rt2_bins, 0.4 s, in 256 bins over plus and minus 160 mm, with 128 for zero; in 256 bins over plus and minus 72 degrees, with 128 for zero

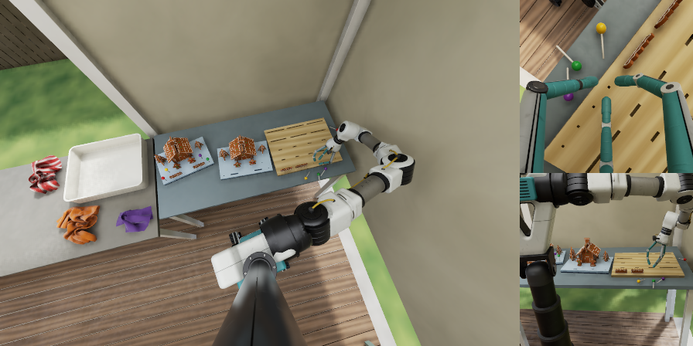R 346 -578 73, -4 33 -94, 100 0 -4, 29, tips 0 -21 200, 18 10 200, -18 10 199. Base. Camera 24 -36 1187, 33 -14 -93, -40 -92 -1

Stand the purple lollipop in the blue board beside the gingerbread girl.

0 101 89 101 128 141 93 214 128 128 128 128 128 128 128 128 128 128 128 128
